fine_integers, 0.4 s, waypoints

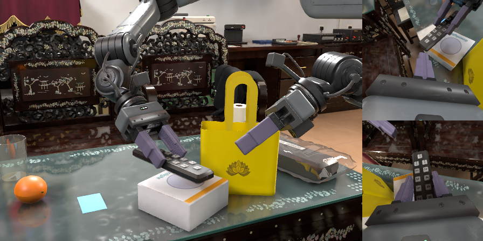R 563 -199 125, 13 82 -56, 99 -15 1, 46. L 522 -60 167, 62 -53 -58, -78 -53 -35, 0. Base. Camera 1077 217 386, -77 -58 -28, -60 80 0
56277,-19894,12510,-17746,-15297,-9440,4553,52245,-5963,16657,22640,-14603,13676,0,0,0,0

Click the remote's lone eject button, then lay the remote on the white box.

56243,-18136,11428,-17626,-15406,-9390,3552,52235,-6005,16666,22629,-14600,13676,36,-2,22,-2
